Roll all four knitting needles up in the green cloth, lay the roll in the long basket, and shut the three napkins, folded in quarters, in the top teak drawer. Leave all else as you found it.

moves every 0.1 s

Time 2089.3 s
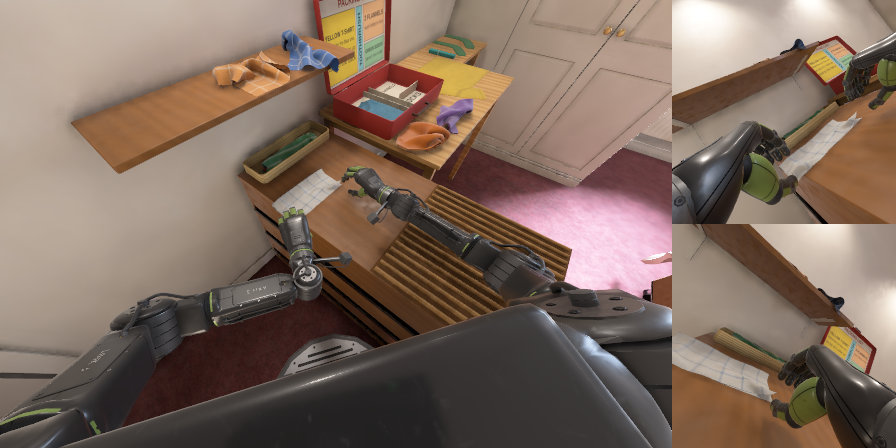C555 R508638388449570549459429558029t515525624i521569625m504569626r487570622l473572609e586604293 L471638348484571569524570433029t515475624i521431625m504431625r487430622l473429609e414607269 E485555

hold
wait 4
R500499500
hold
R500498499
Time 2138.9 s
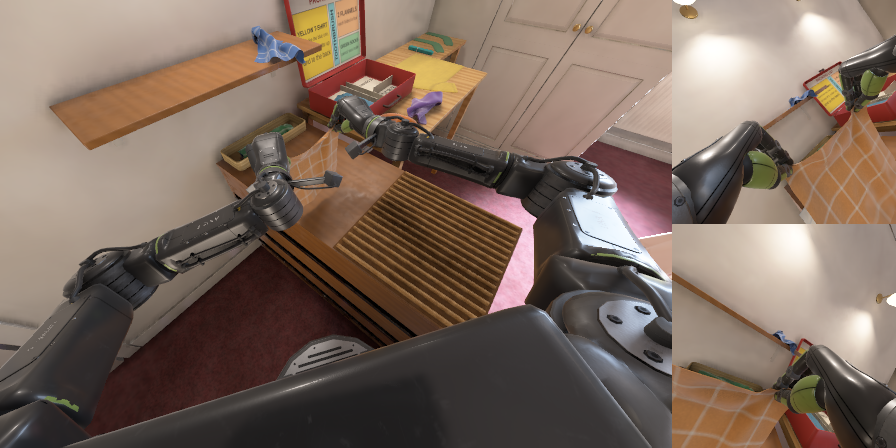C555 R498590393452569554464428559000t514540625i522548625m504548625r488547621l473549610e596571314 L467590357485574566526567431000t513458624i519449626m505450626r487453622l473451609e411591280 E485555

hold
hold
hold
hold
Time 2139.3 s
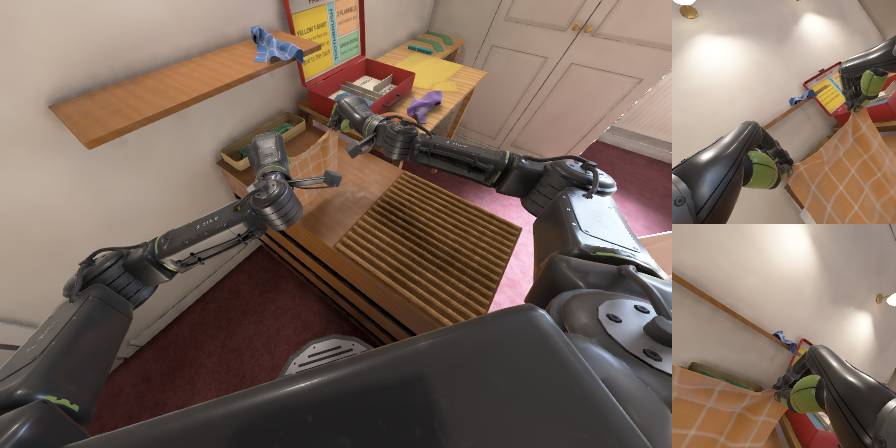C555 R497590393451569554464428559000t514540625i522548625m504548625r488547621l473549610e596571314 L467590357485574566526567431000t513458624i519449626m505450626r487453622l473451609e411590280 E485555

hold
hold
R504500494 L504501494
R508502490499499499500t504526489 L509502490t504478491i500515494
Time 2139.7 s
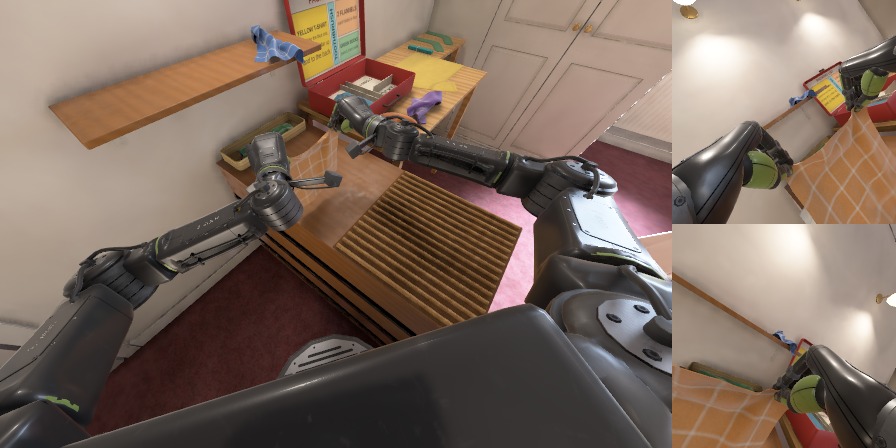C555 R498590393451569554464428559000t514540625i522548625m504548625r488547621l473549610e596571314 L467590357485574566526567431000t513458624i519449626m505450626r487453622l473451609e412591280 E485555

R512503487499498499500 L513503486
R514503486499497500500i497488495 L515504484
R515504484499497500500 L516505483t504477490
R516504484499498499500t504525490 L517505483e513505503
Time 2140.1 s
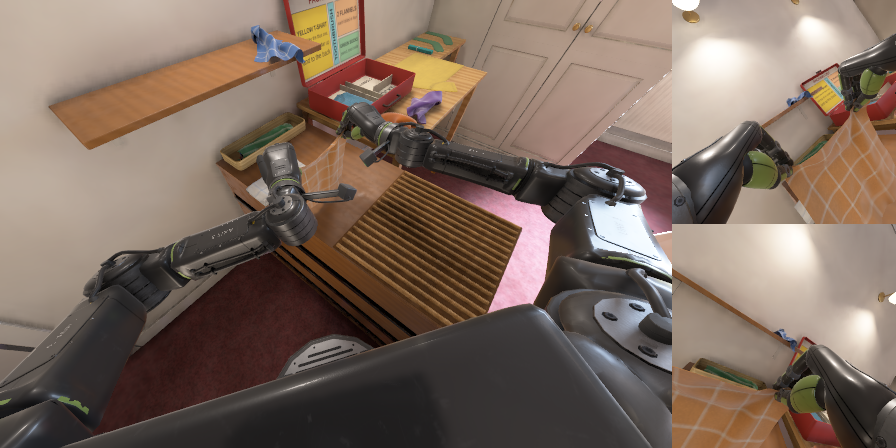C555 R504592387450570551461429559000t513541625i522548625m504548625r488547621l473549610e603571309 L474592351485574566526567431000t513458625i519450625m505450626r487453622l473451609e416594280 E485555

R516505484498498499500 L517504483e513504503
R516505484498497499500 L516505483e514505503
R514506485498497499500 L514506484
R512507488 L512506487
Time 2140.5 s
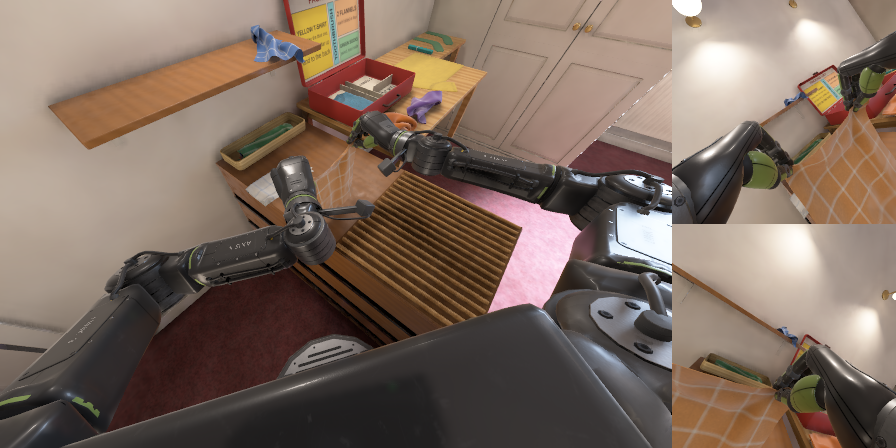C555 R511594381449572547458431560000t513541625i522549625m504549625r488547621l473549610e610569303 L481594344485574566526567431000t513458624i519450625m505450626r487453622l473451609e422596281 E485555

R508506491499499499500 L509506491
R504506494499499498500 L505507494
R500507498498499498500 L500508497499500500500
R497508501 L497509501
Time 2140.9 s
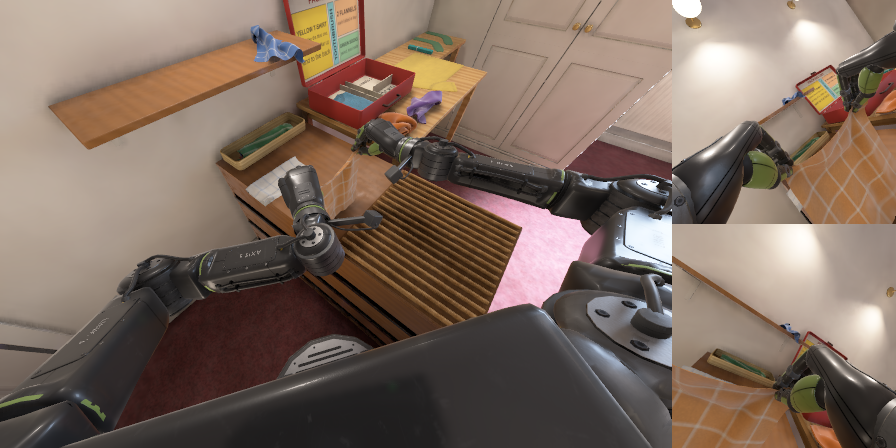C555 R514598378450574545456434560000t513541625i522549625m504549625r488547621l473549610e611568301 L484598342485574565526567430000t513458624i519450625m505450626r487453622l473451609e424598281 E485555

R493509504499500499500 L493510504
R491510506499500499500 L491510506499500500500
R488511508499500499500 L488511508498500499500
R487512510499500499500 L487512510e489499495
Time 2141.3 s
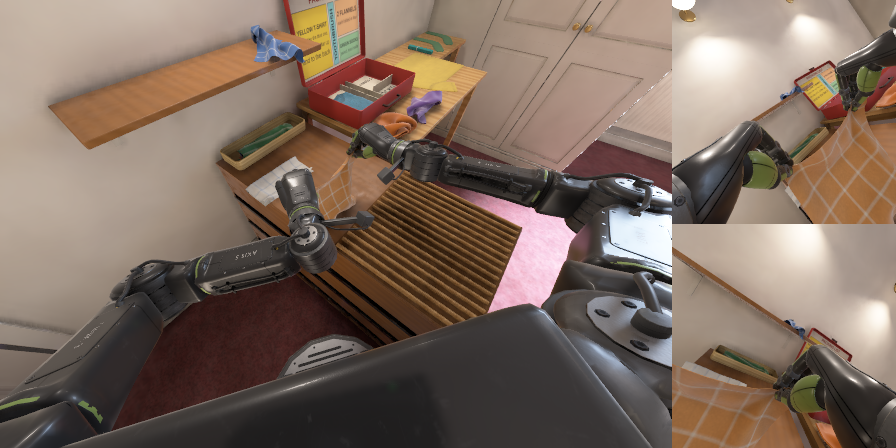C555 R510603381451575544455435562000t513541625i522549625m504549625r488547621l473549610e608571304 L480603344485575564527565429000t513458624i519450626m505450626r487453622l473451609e421600278 E485555

R486511511499500499500 L485512511499500499500e488498495
R485511512499500499500 L484511511499500499500e488498495
R484511512499500499500 L484511511498500499500
R483510512499501499500m501493497 L483510512498500499500
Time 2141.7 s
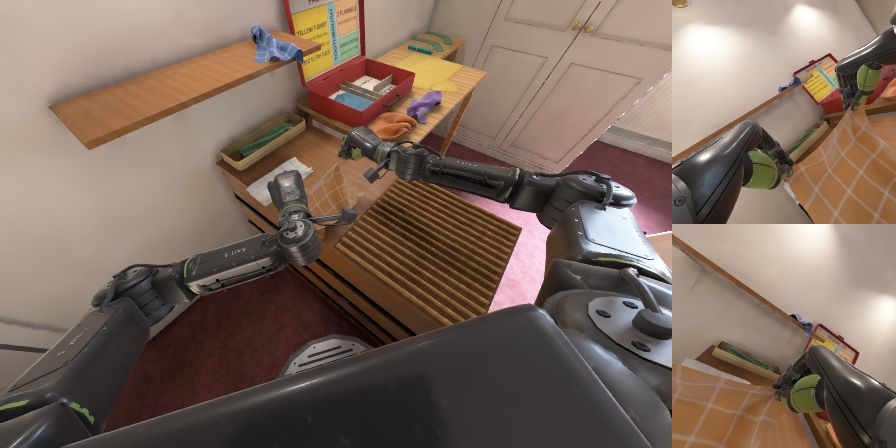C555 R504609387452577542454437563000t513541625i522549625m504549625r488547621l473549610e601574310 L474609350486577562528563428000t513458624i519450626m505450626r487453622l473451609e415599276 E485555

R484508512499501499500 L484509512
R485507512499500499500 L484508512499500500500
R484505512499500499500 L484506512498500499500
R483504512 L483504513
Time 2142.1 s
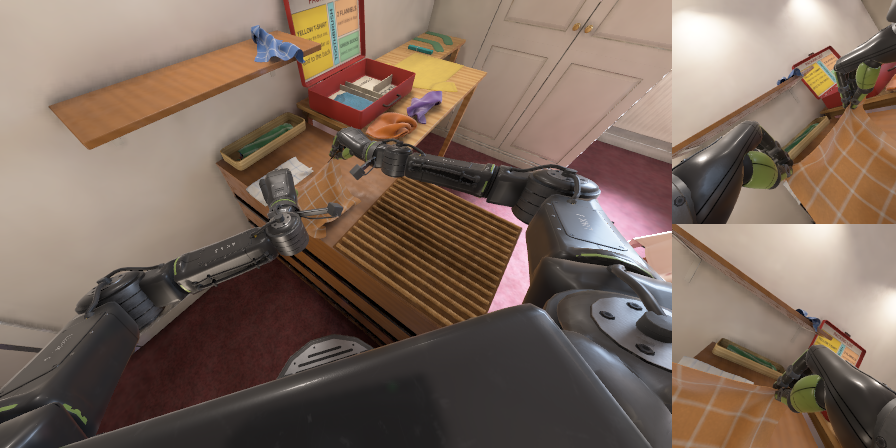C555 R497613392453578541454439564000t513541625i522549625m504549626r488547621l473549610e593576315 L467613355486579560528561426000t513458624i519450626m505450626r487453622l473451609e412599274 E485555

R481504513499500499500 L481504514e490494499
R480505515 L480505515499500500500e489493499
R479503517499500499500 L479505515e490493498
R480504516 L479503516499500499500
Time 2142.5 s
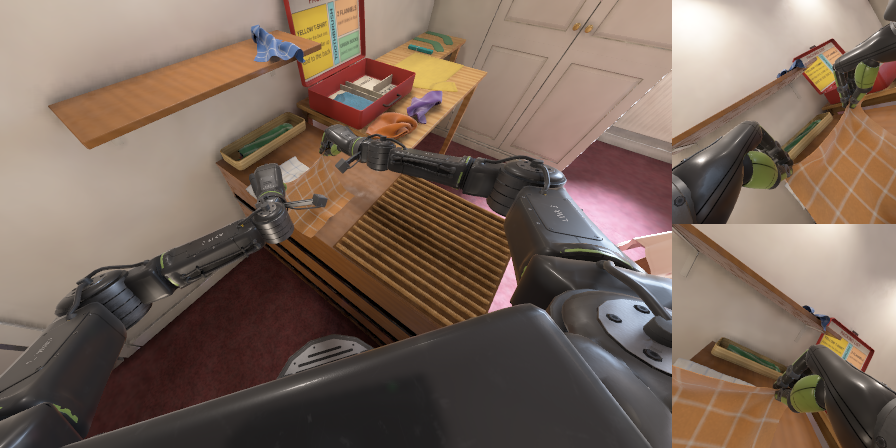C555 R489616399454580539453441565000t513541625i522549625m504549626r488547621l473549610e582575320 L459615362487580559528560425000t513458624i519450626m505450626r487453622l473451609e407596273 E485555

R480502515500501499500 L479503516499500499500
R481503515 L480503515499500499500
R482501514500500499500 L482502513
R484502512499500499500 L484502511499500500500
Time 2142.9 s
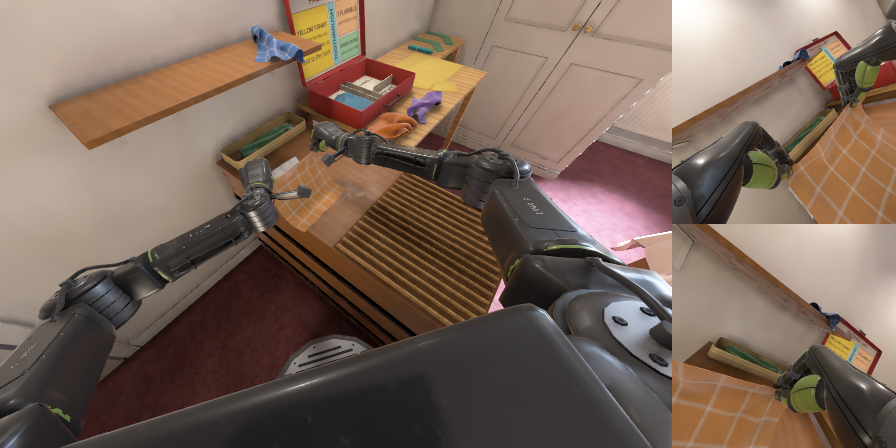C555 R480618406455581539452442566000t513541625i522549625m504549626r488547621l473549610e571574324 L450618369488581557529558424000t513458624i519450626m505450626r487453622l473451609e405594272 E485555

R487501509 L487501509
R491501507 L490501507
R495500503 L495500503
hold
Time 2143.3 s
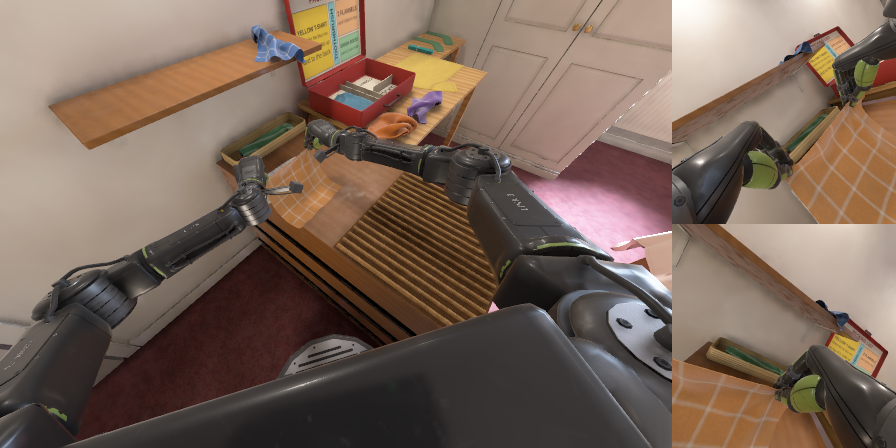C555 R481616407455581538452442566000t513541625i522549625m504549626r488547621l473549610e569571324 L451617370488582557529557423000t513458624i519450626m505450626r487453622l473451609e408591270 E485555

L500498499
hold
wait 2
R501499499 L501499499
L502499499
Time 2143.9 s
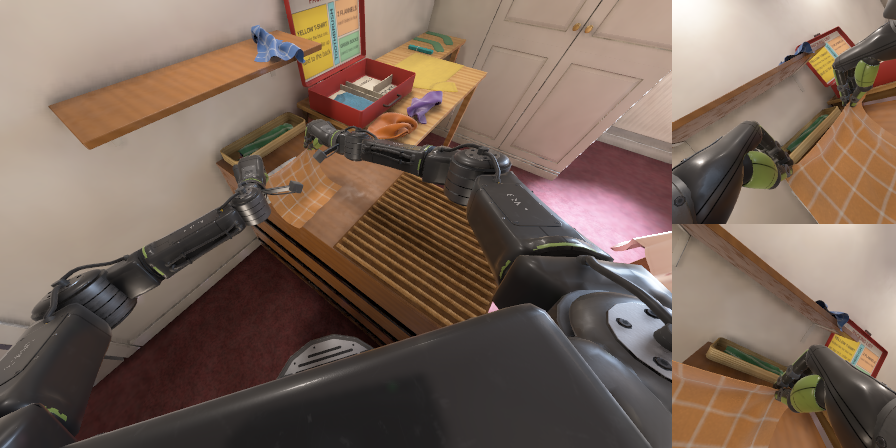C555 R476619409455581538452442566000t513541625i522549625m504549626r488547621l473549610e564574326 L446619372488581557529558424000t513458624i519450626m505450626r487453622l473451609e404593272 E485555

R501499499
hold
hold
hold
L497499501
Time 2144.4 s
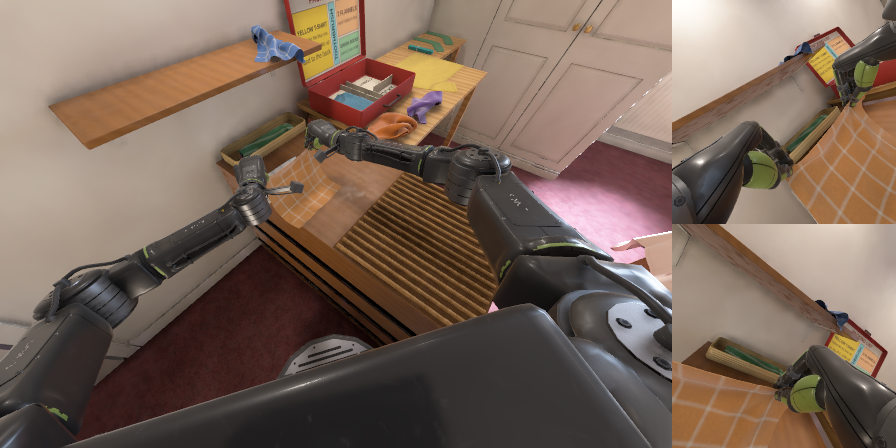C555 R476619409455581538452442566000t513541625i522549625m504549626r488547621l473549610e564574326 L447619372488581557529558424000t513458624i519450626m505450626r487453622l473451609e404593272 E485555

R500499500 L495499503
R499500500 L494499504
R499501500 L495500503e499496502
R500503499 L498504501e499498501
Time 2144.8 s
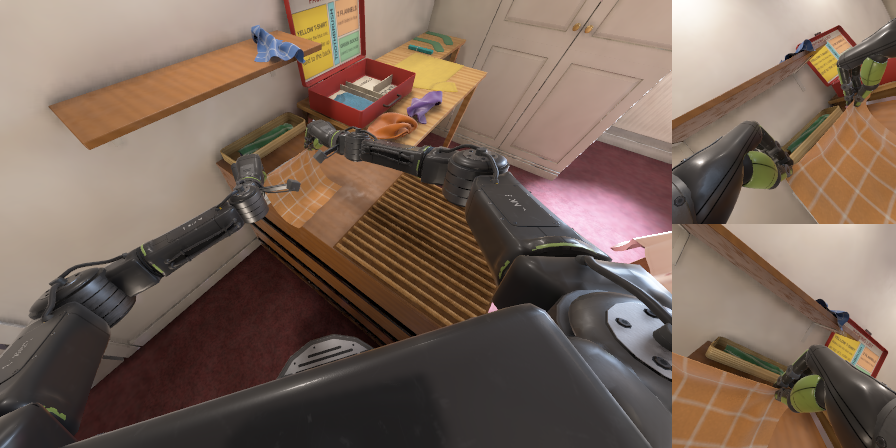C555 R476620410455581538452442566000t513541625i522549625m504549626r488547621l473549610e563574326 L444619374487581557529558424000t513458624i519450626m505450626r487453622l473451609e403593272 E485555

R501507498 L501507499
R501512498 L503512497
R502514498 L503515496
R502516497 L504517495
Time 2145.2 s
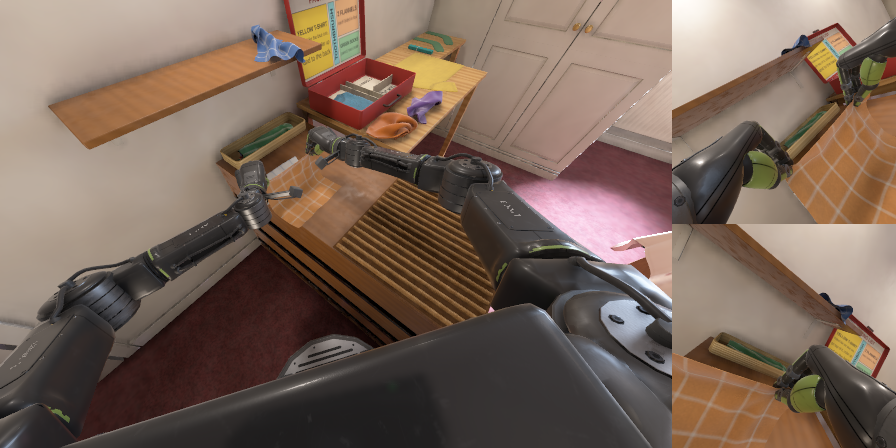C555 R477624409455581538452443566000t513541625i522549625m504549626r488547621l473549610e563578324 L445624373487581557529558424000t513458624i519450626m505450626r487453622l473451609e404595271 E485555

R503515496 L506515495
R504513495 L507513493501500500500
R506511493502500501500 L508511492502500500500
R509509491503500502500 L510510490503500501500
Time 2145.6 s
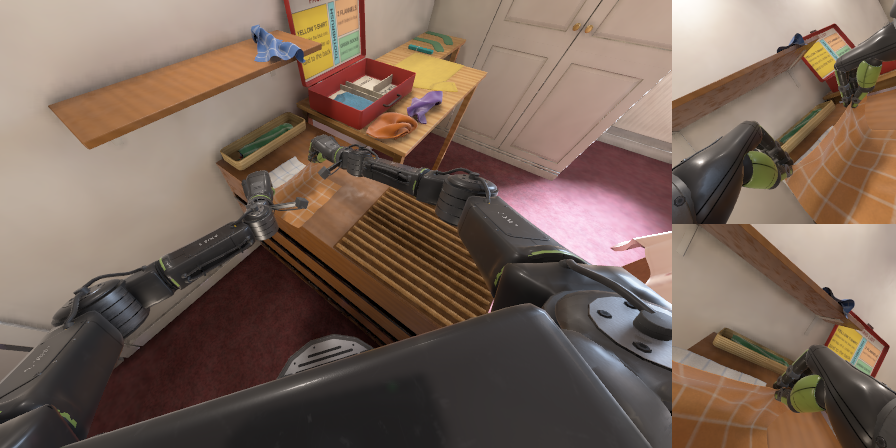C555 R484629405455580539453441565000t513541625i522549625m504549626r488547621l473549610e568583320 L453629369487580558529559425000t513458624i519450626m505450626r487453622l473451609e411596268 E485555

R511510489503500503500 L512510489504500502500e507508497
R512509489504500503500 L513510488504500502500e507508497
R513510489504500503500 L513511488504500502500e508510496
R512511489504500502500 L514512488504500501500e509512496
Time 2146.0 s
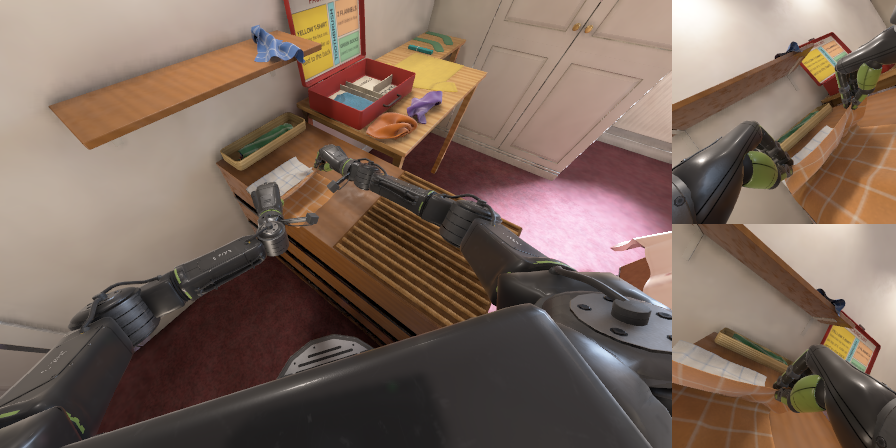C555 R485636403451576543455436562000t513541625i522549625m504549626r488547621l473549610e568596315 L454636366485576563527564428000t513458624i519450626m505450626r487453622l473451609e410603268 E485555

R511513489504500502500 L514513487504500501500e510511496
R512514488503500502500 L514514487503500501500
R512514488503500502500 L514514487503500501500
R511513490503500502500 L513514488503500501500
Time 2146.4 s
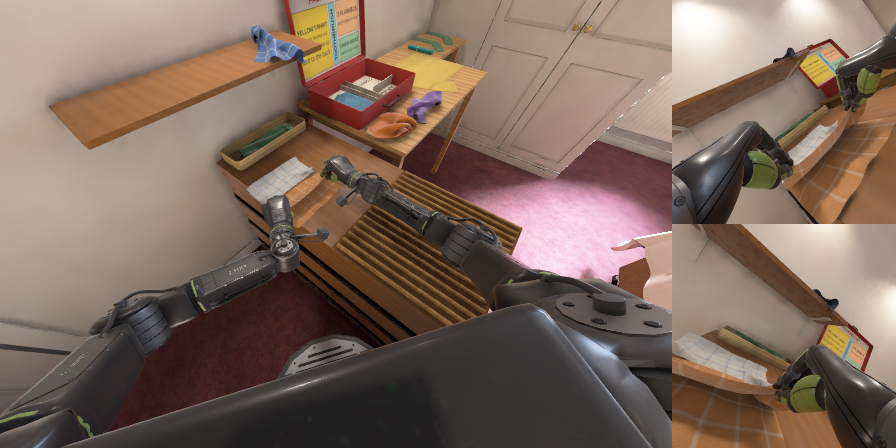C555 R490642399449572547457432559000t513541625i522549625m504549626r488547621l473549610e571605306 L461642361484573567526568432000t513458624i519450625m505450626r487453622l473451609e414608266 E485555

R509512491502500502500 L511513490502500501500
R508511492 L509511491502500501500
R507511493501500501500 L508510492
R506510494 L507510493501500500500
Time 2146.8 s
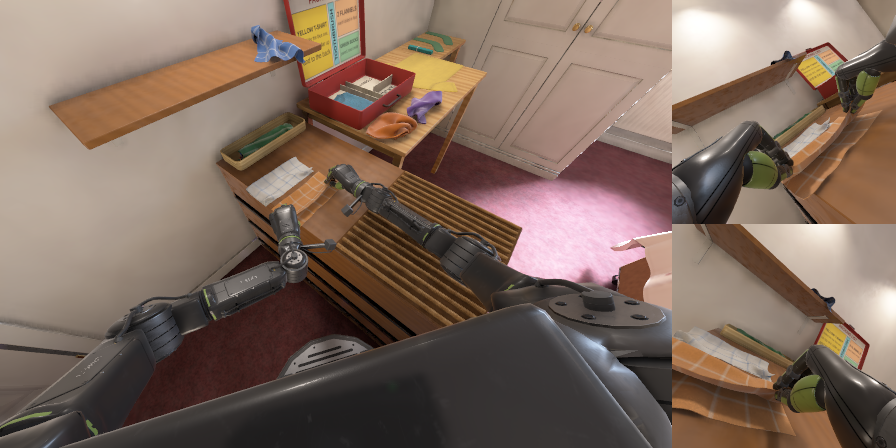C555 R493648396448571548458430558000t513541625i522549625m504549626r488547621l473549610e571610301 L465647358483571568525570433000t513458624i519450625m505450626r487453622l473451609e418611264 E485555

R505509494501500500500 L506509494
R504506495 L504507495
R503505496 L503505496501500500500
L502502497
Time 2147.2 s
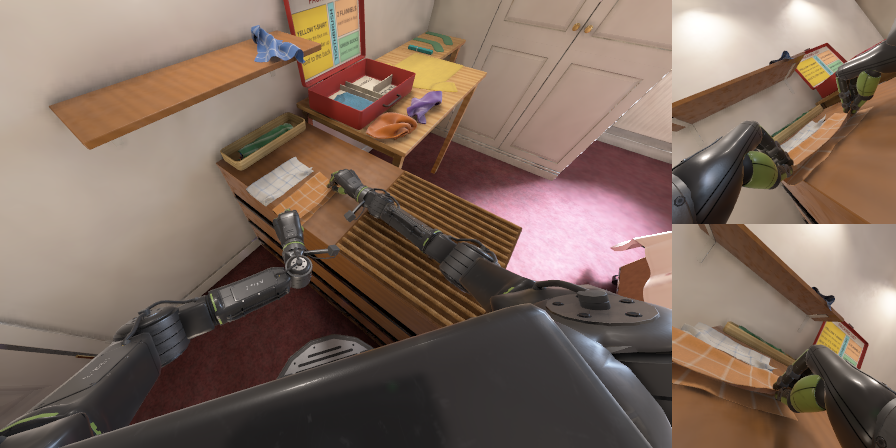C555 R495651394448570549458430557000t513541625i522549625m504549626r488547621l473549610e571613299 L467651356483570569525571434000t513458624i519450625m505450626r487453622l473451609e420613263 E485555

R500499499
L500499499
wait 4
R499498500
hold
hold
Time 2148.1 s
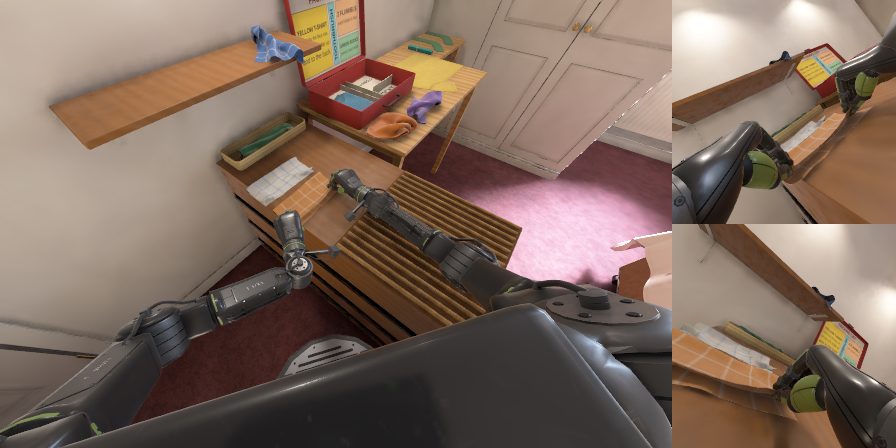C555 R495651395448570548458430557000t513541625i522549625m504549626r488547621l473549610e571612299 L467651356483570569525571434000t513458624i519450625m505450626r487453622l473451609e420613263 E485555

hold
R498499500t504524490 L499500499
R497500501
R497500502 L499501499t504478491
R498500502t504523491i498488495m501494497
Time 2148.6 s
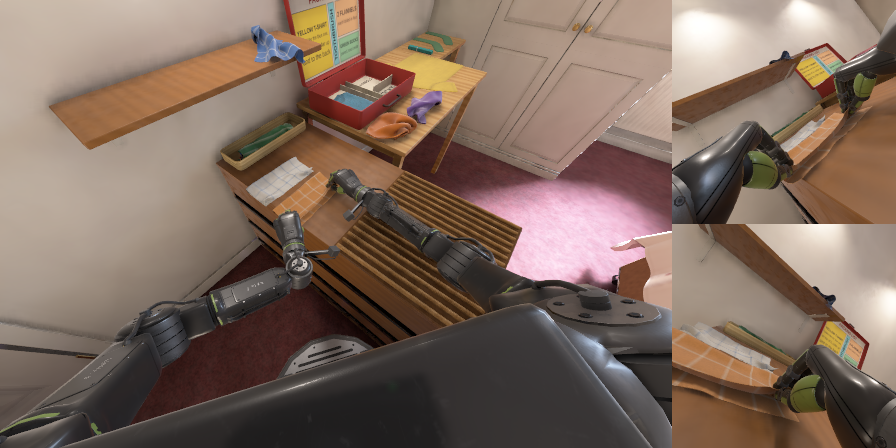C555 R494651395448570548458430557000t513541625i522549625m504549626r488547621l473549610e569612299 L467651356483570569525571434000t513458624i519450625m505450626r487453622l473451609e420613263 E485555

R498500501t503517494i498492497m501497498r500502500l499502500 Lt503484494i501509497m499503498r500497500l499498500
R498499501t502506497i498500499m500502499r500505500l500504500 L500499500t502495498i501501499m499498499r500493500l499494500
Rt501494499i498509500m500510500r500510500l499511501 L500498500t502506500i501494500m500491500r500488500l499489500
R499497500t503497500i499506500m500505500r500506500l500506500 L500497501t502504500m500495500r500493500l500494500
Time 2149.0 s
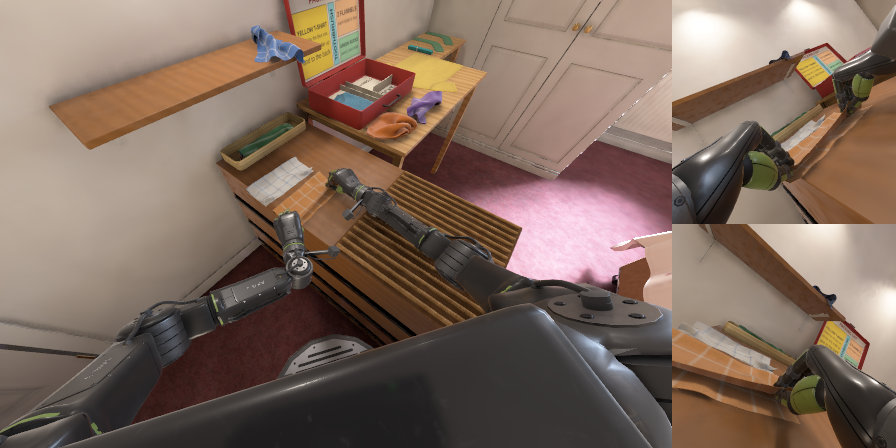C555 R494651396448570548458430557000t512540624i521551626m504553625r488552621l472555610e568612300 L467651356483570569525571434000t513460624i521448626m504446625r487446621l472445609e421613263 E485555

Rt503490500i499514499m500511500r500509500l500510500 L499497500t502510500i500487499m500491500r500491500l500494500
R499496500t501494500i500509500m500505500l501505499 L499497500t501505500i500492500m500496500r500496500l500496500
R499496500t500493500i500508500m500507500r500508500l501506499 L499496500t500507500i500492500m500493500r500493500l500493500
Rt500495500i500505500m500505499r500507500l500506500 Lt500505500i500496500m500495500r500495500l500493500
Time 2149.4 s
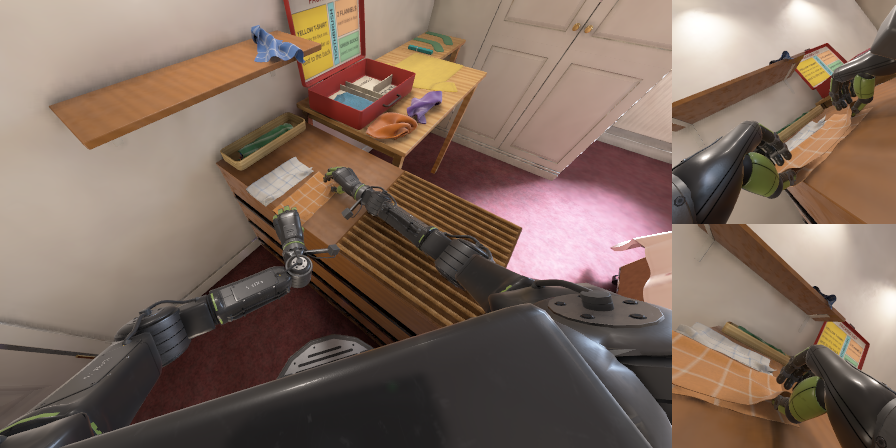C555 R493650396448570548458430557016t515531624i521563625m504562626r488562621l473563609e568612301 L466650357483570569525571434015t515468625i521437625m504438625r487438621l472437609e420613263 E485555

R500497499t500495500i500504500m500505499r500506500l499507500 L499497500t500505500i500495500m500494500r500494500l500493500
R500497499t500496500i500503500m500504500 Lt500504500l500495500e499497504
R501497498 L501497498
R502497495t500498500i500501500r500501500l500501500 L502498496i500499500m500499500r500499500
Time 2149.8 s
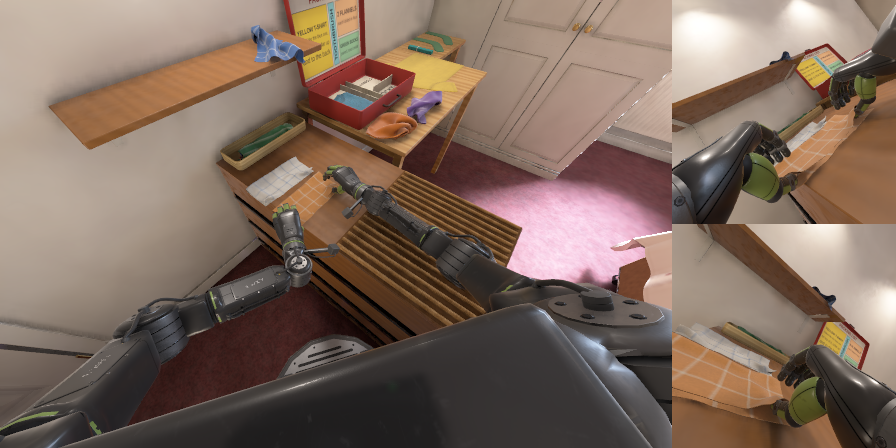C555 R494650396448570549458430557026t515526624i521567625m504568625r488568621l472570609e569611301 L467649357483570569525571434026t515474624i521433625m504432625r487432621l472430609e420612264 E485555

R505498492 L503498492t500501500
R508498490i500501500m500501500r500501500l500501500 L504498490t500501500i500499500m500499500r500499500l500499500
R509498488 L506498488
R510498487t500499500i500501500m500501500r500501500l500501500 L507498487t500501500i500499500m500499500r500499500l500499500
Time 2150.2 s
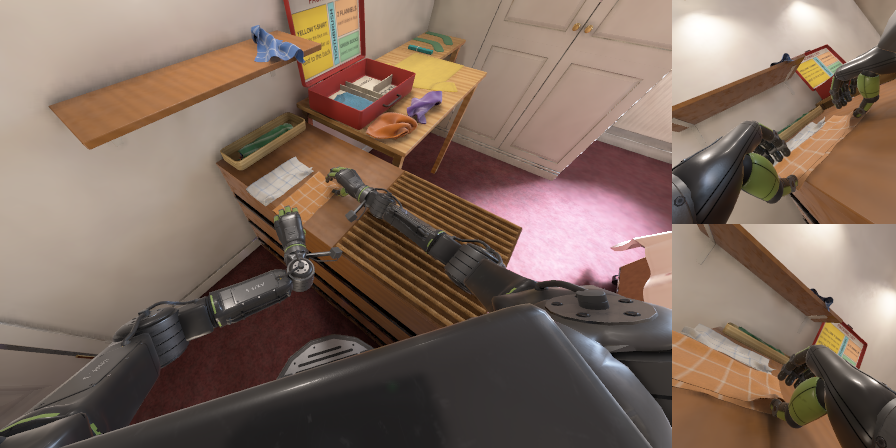C555 R496649393448570549458430557028t515525624i521568625m504569625r487569621l472571609e574612297 L468649354483570569525571434028t515475624i521432625m504432625r487431621l472429609e420614263 E485555

R510498486 L507498487t500501500
R509497487 L507497487
R509494488 L507495486
R509492488 L507492486
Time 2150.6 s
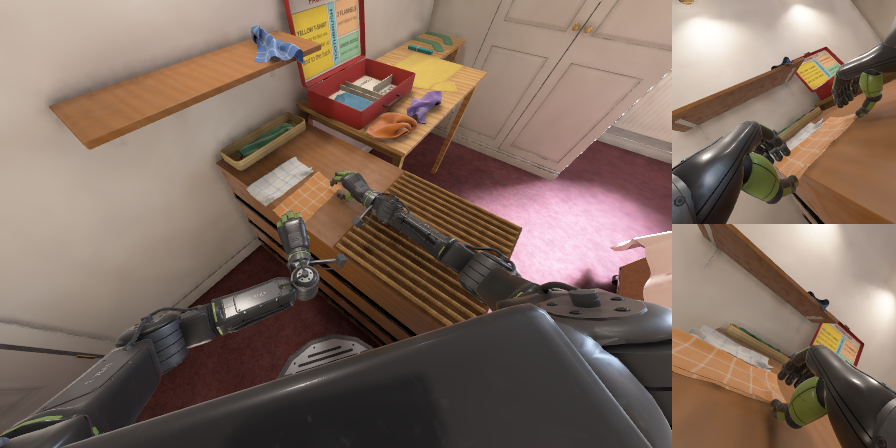C555 R500648388448570549458430558029t515525624i521569625m504569625r487569621l472571609e580613293 L471648348483570569525571434029t515475624i521431625m504431625r487430621l472429609e420615260 E485555

R509489487 L507489487e499500500
R509487487 L507487487
R508487490 L506487488
R506489492 L504490490
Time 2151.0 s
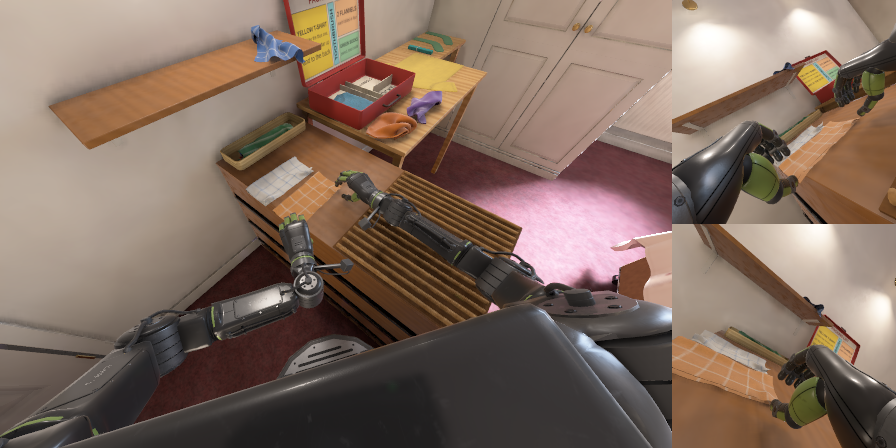C555 R505643383448570549458430557029t515525624i521569625m504569625r487569621l472571609e588612290 L475643342483570569525571434029t515475624i521431625m504431625r487430621l472429609e420615260 E485555

L502494495
R500498498
R499499499
hold
L499498499
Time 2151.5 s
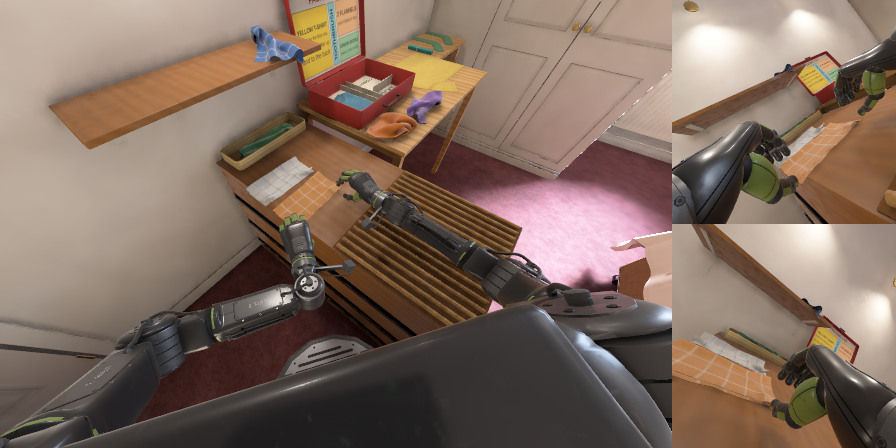C555 R506642382448570549458430557029t515525624i521569625m504569625r487569621l472572609e589611289 L476642341483570569525571434029t515475624i521431625m504431625r487430621l472429609e420616260 E485555

R500495499e499497499 L499495499e500495501
R500488499e499490499 L499488499e500488501
R499481499e499482500 L500481499e501482500
R499476499e501478501 L500476499e500479500
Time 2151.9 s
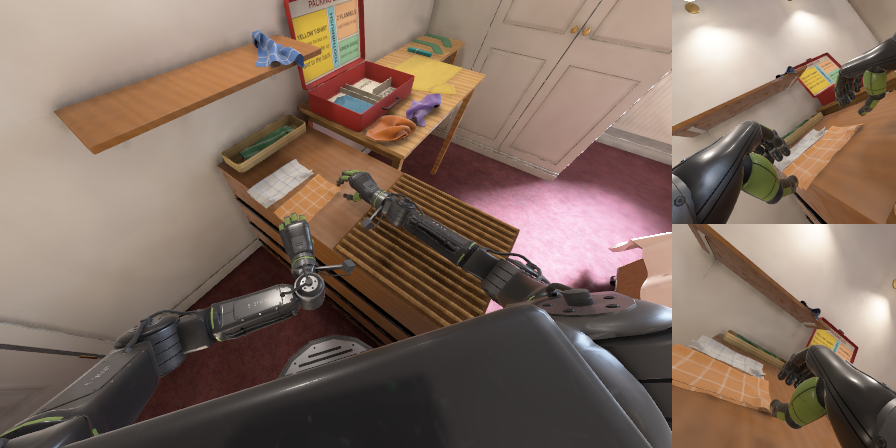C555 R506638384449570549459429558029t515525624i521569625m504569625r487569621l472571609e588608290 L475638344484570569524571434029t515475624i521431625m504431625r487430621l472429609e418612263 E485555

R499472499e503476502 L500473499e500478501
R499474499e502477502 L499475499e499479501
R500477499e501479501 L499477499e500479500
R500479499e500480500 L499479499e500480500
